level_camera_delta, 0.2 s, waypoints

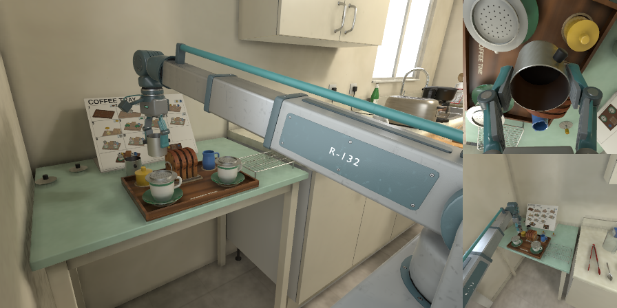R -227 226 765, 0 100 1, -82 0 58, 58. Base. Camera 398, 0 33 95, 100 -1 0

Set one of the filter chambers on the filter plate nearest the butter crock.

R520514446499473500490 B500500500
